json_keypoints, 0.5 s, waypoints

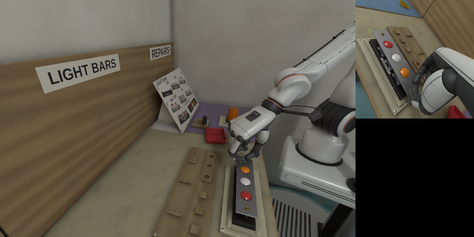R 307 336 68, -1 0 -100, 67 74 -1, 0, tips 24 55 155, 26 77 157, 9 62 96, -14 59 86, -30 57 78. Base. Camera 238 851 471, 50 -74 -45, -83 -56 0
{"arm": {"points": [308.6, 336.1, 187.7, 300.6, 329.0, 67.8, 314.0, 343.9, 67.6], "thumb": [23.9, 55.4, 155.3], "index": [26.1, 77.3, 157.0], "middle": [9.4, 62.0, 96.4], "ring": [-13.8, 58.8, 85.6], "little": [-30.5, 57.5, 77.6]}, "base": [0.0, 0.0, 0.000]}

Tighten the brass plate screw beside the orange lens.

{"arm": {"points": [306.5, 334.8, 186.2, 296.7, 330.2, 66.3, 314.4, 339.4, 66.1], "thumb": [26.9, 70.3, 146.3], "index": [29.1, 64.2, 148.9], "middle": [9.4, 62.0, 94.6], "ring": [-14.0, 59.8, 83.4], "little": [-29.6, 57.4, 76.5]}, "base": [0.0, 0.1, 0.000]}
